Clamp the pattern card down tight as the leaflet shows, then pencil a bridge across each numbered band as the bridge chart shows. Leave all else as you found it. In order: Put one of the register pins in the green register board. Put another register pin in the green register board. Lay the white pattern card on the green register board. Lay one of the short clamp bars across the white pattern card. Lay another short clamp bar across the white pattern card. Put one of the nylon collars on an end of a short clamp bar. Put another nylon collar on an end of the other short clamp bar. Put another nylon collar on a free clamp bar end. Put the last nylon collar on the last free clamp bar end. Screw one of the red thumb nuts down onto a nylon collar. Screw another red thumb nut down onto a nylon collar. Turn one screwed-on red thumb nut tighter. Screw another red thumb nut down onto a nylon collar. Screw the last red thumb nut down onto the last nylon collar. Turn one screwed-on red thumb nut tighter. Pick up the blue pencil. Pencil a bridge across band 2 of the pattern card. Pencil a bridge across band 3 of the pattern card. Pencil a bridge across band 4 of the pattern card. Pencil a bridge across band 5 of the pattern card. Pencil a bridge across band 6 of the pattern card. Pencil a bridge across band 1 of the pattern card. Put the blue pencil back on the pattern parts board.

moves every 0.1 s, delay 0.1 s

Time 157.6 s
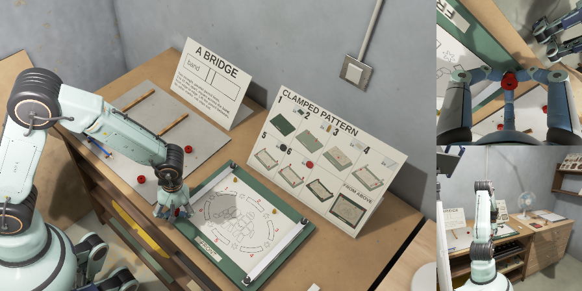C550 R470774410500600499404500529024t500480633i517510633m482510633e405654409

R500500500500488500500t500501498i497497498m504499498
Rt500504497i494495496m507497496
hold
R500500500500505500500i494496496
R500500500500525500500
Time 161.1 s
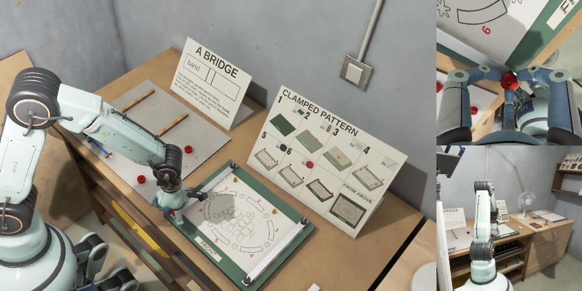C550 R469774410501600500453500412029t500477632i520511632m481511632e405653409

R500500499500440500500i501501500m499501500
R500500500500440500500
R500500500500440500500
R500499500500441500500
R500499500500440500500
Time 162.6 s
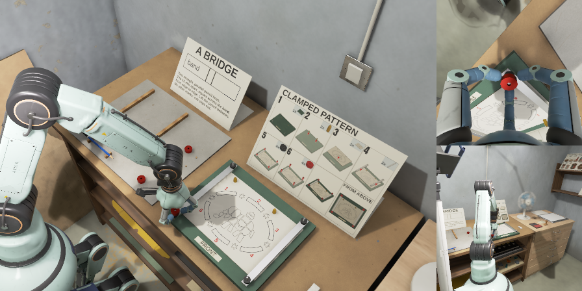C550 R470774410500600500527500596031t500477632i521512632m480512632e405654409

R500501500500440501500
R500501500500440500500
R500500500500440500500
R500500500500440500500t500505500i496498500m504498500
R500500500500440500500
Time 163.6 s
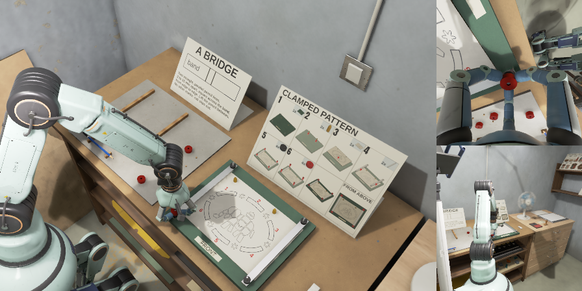C550 R469774410500600499402500518023t500479632i516510633m483509633e405654409

R501500500500504500500
R501500500500525500500t500505498i495496497m506496496
R500500500500547500500
R500500500500558500500i494496496m506495496
R500499500500560500500i493496496m507495496
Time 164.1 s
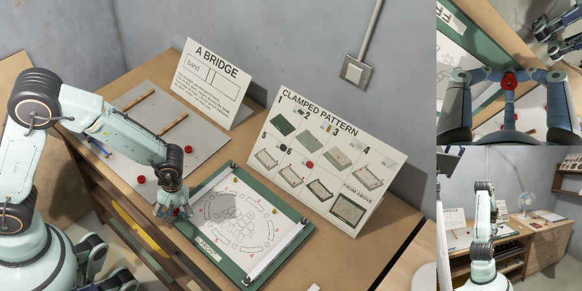C550 R470774410500600499428500569022t500480632i516509632m484510632e405654409

R500499500500561500500t500506497i492495495m508494495
R500500500500560500500
R500500500500560500500
R500499499500560500500
R499499499500560500500
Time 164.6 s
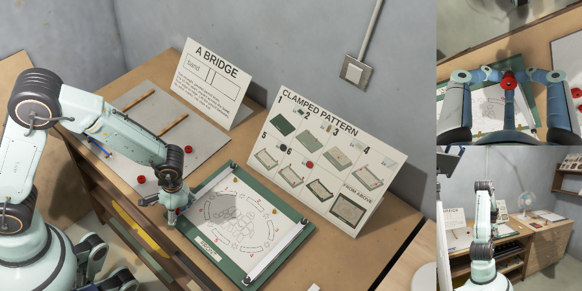C550 R470774410500600500532500595022t500481632i516509632m484510632e405654409

R499499499500559500500
R499499499500559500500
R499499500500559500500
R499500500500559500500
R499500499500560500500
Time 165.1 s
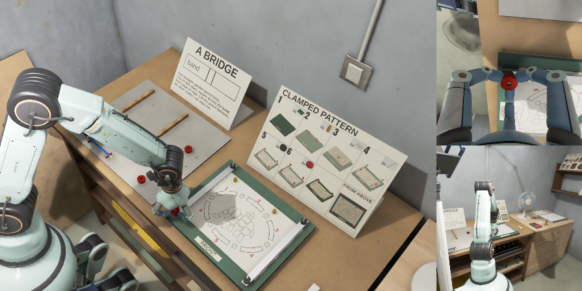C550 R470774410501600501599499514021t500481632i516510632m484510632e405654409

R499499499500560500500
R499499500500560500500
R499500500500560500500
R499500500500559500500m507493495
R499500500500559500500
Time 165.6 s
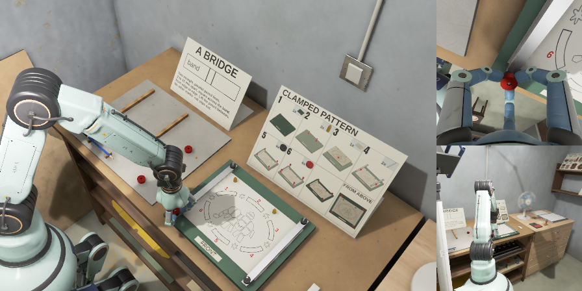C550 R470774410501600500555500417021t500481632i516509632m484510632e405654409

R499500500500560500500
R499500501499560500500
R499500501499560500500
R500500501500559500500
R500500501500559500500t500505497i494496496m505495496
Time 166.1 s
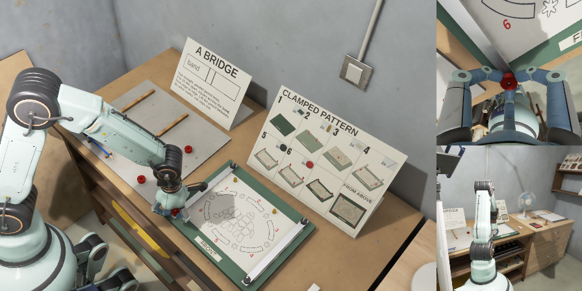C550 R469774410501600500449500414021t500481632i516509632m484509632e405654409

R500500500499560500500t500502499i498498499m502498499
R500500500499556500500t500499500i501501500m499500500
R500500501500535500500t500497500i503502500m497502500
R500500500500513500500t500497500i503502500
hold
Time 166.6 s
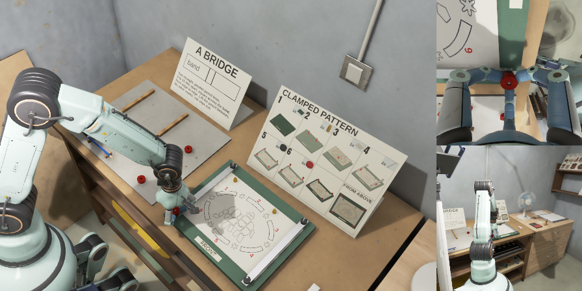C550 R469774410500600499404500473027t500478632i519511632m482511632e405654409

Rm498501500
R501499500500498500500t500496500i504503500m495503500
R501492500500492500500t500496500
R500484501500483500500
R500479508500473500500i502501500
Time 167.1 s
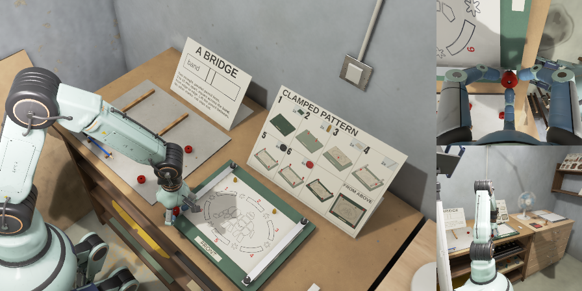C550 R470771410500600499408500461037t500473632i523514633m477514633e403653409

R501478517500465500500t500499500
R503484530500459500500
R504491540500456500500
R505496545500456500500
R505496546501455500500
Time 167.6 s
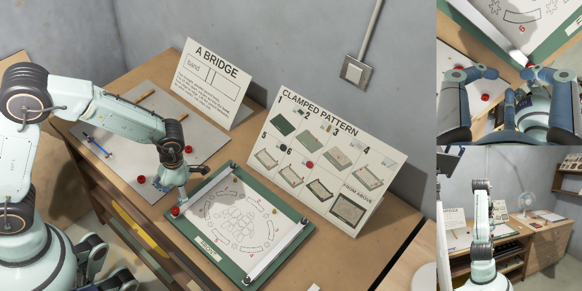C550 R471763427501600499460499408039t500472632i524514633m476514633e400652412

R505497545501455500500
R504499545501455501500
R504501546501455501500
R505502546501455500500
R505503546501455500500
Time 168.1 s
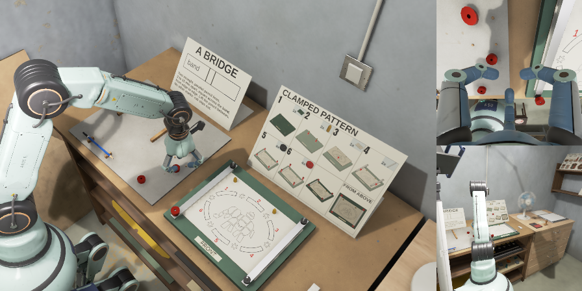C550 R474763452501600500543499410039t500472632i524514633m476514633e405657420

R505504546501456500500
R505506544501456500500
R504509541501455500500
R503516530500458500500
R502522518500463500500
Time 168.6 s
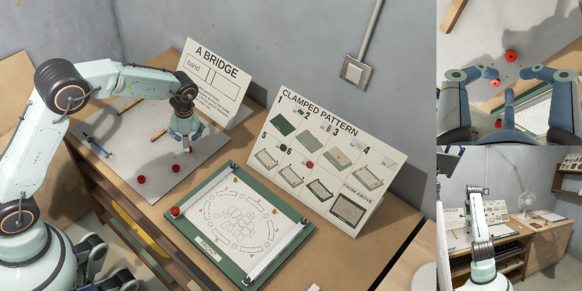C550 R476767474501600500596499470039t500472632i524514633m476514633e412665430

R501521507501473500500
R500517502501482500500
R500509500501490500500
R500503500
hold
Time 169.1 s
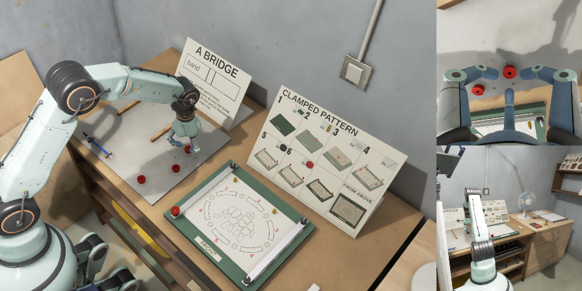C550 R476775476501600501600499501039t500472632i524514633m476514633e415668433

hold
R500508499
R500516499500501499500
R500518500
R500514500
R500508500
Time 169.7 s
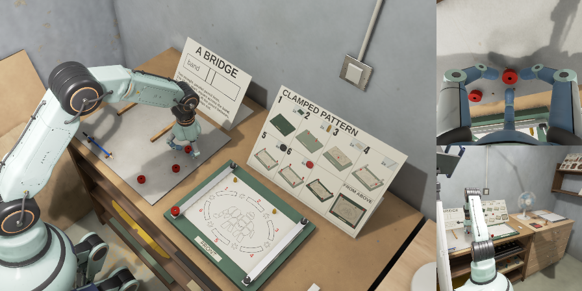C550 R476781476501600501600499500039t500472632i524514633m476514633e417670434

R500503500
hold
Rt500505500i496497500m504497500
hold
Rt500505500i496497500m504497500
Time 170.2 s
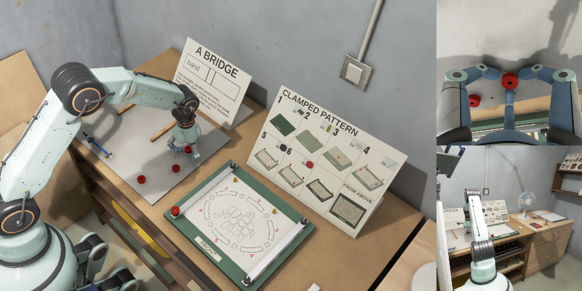C550 R476782476502600501600498500033t500476632i521512633m479512633e417671434

Rt500503500i495498500m504497500
Rt500502500i495498500m504498500
Rt500503500i495498500m504498500
Rt500503500i500499500m502499500
Rt500500499i498499499m502499499
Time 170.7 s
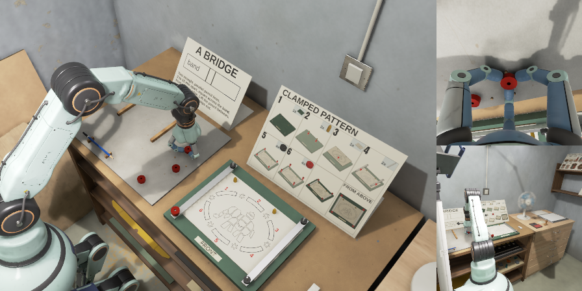C550 R476782476502600501600498500024t500480633i517510633m483510633e417671434

Rt500501498i495497496m505497496
Rt500504497i491495495m508496495
Rt500503498i494497496m506497496
Ri495498497m505498497
hold
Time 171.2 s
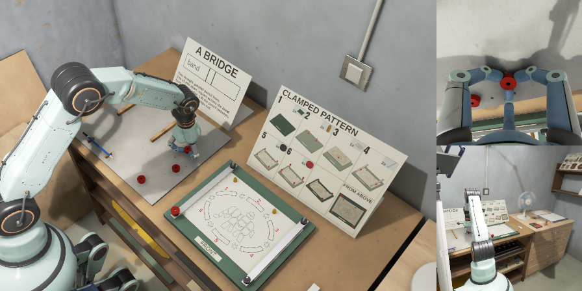C550 R476782476502600501600498500022t500479632i516509632m484509632e417671434

hold
R500495500500491500500
R500488500500482500500
R500481500500472500500
R501477500500464500500t500504499i494497497m506497497
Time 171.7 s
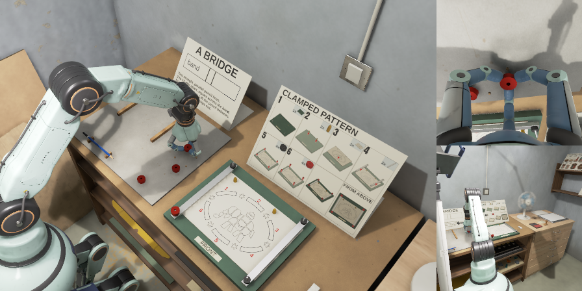C550 R476777476501600501597498525022t500480632i516509632m483509632e415669433

R502474499500458501500t500504498i493496496m507496496
R503475498499455501500i492496496
R509480496499455500500
R514485492500454500500t500504498
R520491489500453500500i493497496m508497496
